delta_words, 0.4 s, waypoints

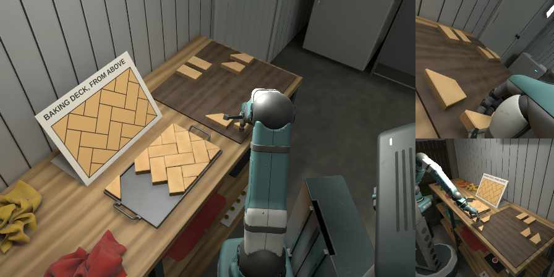R 160 1042 977, -11 99 11, 21 -9 97, 27, tips 15 22 124, 21 60 125, 4 68 125. Base. Camera 1114, 2 76 65, 100 -3 0

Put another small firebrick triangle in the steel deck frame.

R up 7 tipaway 0 close 16t501514497i500490497m500494499 B500500500
